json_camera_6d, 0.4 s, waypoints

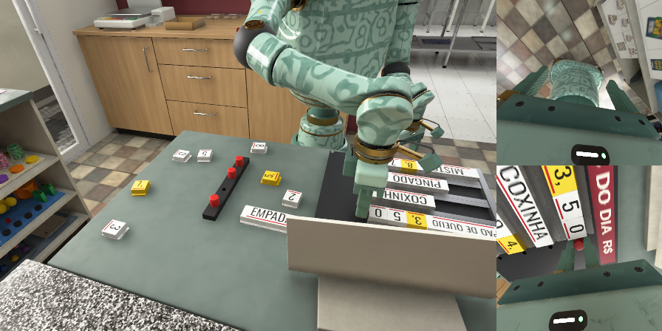R 221 79 581, 6 81 58, -34 56 -75, 18. L 486 -21 973, 6 81 59, -91 29 -31, 110. Base. Camera 1312, -6 -81 -58
{"right": {"position": [0.221, 0.079, 0.581], "rotation": [0.938, 0.149, -0.312, -0.340, 0.563, -0.754], "gripper": 0.018}, "left": {"position": [0.486, -0.021, 0.973], "rotation": [0.422, 0.513, -0.748, -0.905, 0.288, -0.313], "gripper": 0.110}, "base": [0.000, 0.000, 0.000]}

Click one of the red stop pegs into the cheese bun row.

{"right": {"position": [0.221, 0.079, 0.581], "rotation": [0.938, 0.149, -0.313, -0.340, 0.561, -0.754], "gripper": 0.038}, "left": {"position": [0.486, -0.022, 0.973], "rotation": [0.421, 0.513, -0.748, -0.905, 0.288, -0.312], "gripper": 0.110}, "base": [0.000, 0.000, -0.001]}
